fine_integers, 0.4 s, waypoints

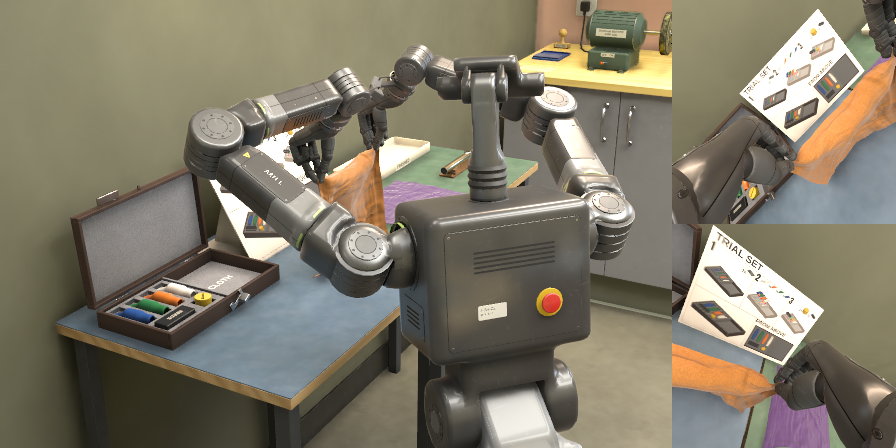R 643 1 240, 1 -1 -100, 88 48 1, 0, tips 15 41 123, 22 52 126, 4 47 126, -12 47 122, -28 49 109. L 484 178 239, 0 0 -100, -88 -48 0, 0, tips 15 -39 124, 25 -49 125, 5 -44 123, -10 -43 56, -22 -42 51. Base. Camera -1264 649 862, 89 -26 -37, -29 -96 -2
64331,83,23965,15920,26941,20,0,1495,4133,12310,2172,5169,12585,439,4657,12550,-1245,4726,12197,-2767,4856,10926,48402,17756,23912,27025,-15972,29,0,1519,-3884,12444,2494,-4876,12527,545,-4422,12324,-998,-4324,5569,-2178,-4161,5094,0,0,0

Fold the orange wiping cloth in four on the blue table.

60510,-3329,20217,15855,27087,-4,0,2046,7727,10141,1854,2762,11350,510,3570,11912,-1245,4719,12198,-2736,4902,10921,44699,14321,20213,27017,-15961,-5,0,2080,-7882,10072,1603,-2757,11414,412,-2983,11238,-1011,-4352,5551,-2124,-4116,5141,0,2,0
